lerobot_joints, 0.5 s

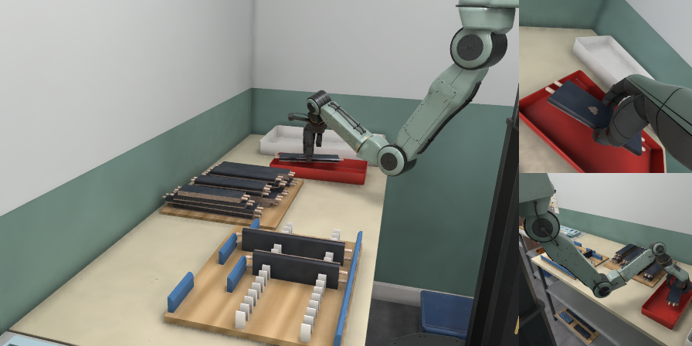R joints 33 23 96 -27 -93 43, 542 -400 888, 0 0 -100, 11 -99 0, 55, tips 19 19 149, 30 93 150, 8 93 149, -13 51 67. Torso joints 631. Base. Camera 417 1432 1443, 16 -93 -33, -98 -18 2
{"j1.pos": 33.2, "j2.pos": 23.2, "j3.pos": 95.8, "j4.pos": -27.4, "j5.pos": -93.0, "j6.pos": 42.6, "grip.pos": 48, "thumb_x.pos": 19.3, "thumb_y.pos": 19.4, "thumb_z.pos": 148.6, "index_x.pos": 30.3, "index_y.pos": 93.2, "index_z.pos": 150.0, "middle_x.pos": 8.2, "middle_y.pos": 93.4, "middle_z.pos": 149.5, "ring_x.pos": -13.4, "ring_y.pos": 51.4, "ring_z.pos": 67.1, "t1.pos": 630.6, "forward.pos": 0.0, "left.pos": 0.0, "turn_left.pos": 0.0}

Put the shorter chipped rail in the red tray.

{"j1.pos": 34.0, "j2.pos": 21.0, "j3.pos": 92.0, "j4.pos": -27.0, "j5.pos": -87.1, "j6.pos": 44.2, "grip.pos": 35, "thumb_x.pos": 20.5, "thumb_y.pos": 37.4, "thumb_z.pos": 145.7, "index_x.pos": 29.5, "index_y.pos": 83.7, "index_z.pos": 148.9, "middle_x.pos": 7.7, "middle_y.pos": 85.4, "middle_z.pos": 147.7, "ring_x.pos": -13.3, "ring_y.pos": 51.0, "ring_z.pos": 67.4, "t1.pos": 630.7, "forward.pos": 0.0, "left.pos": 0.0, "turn_left.pos": 0.0}
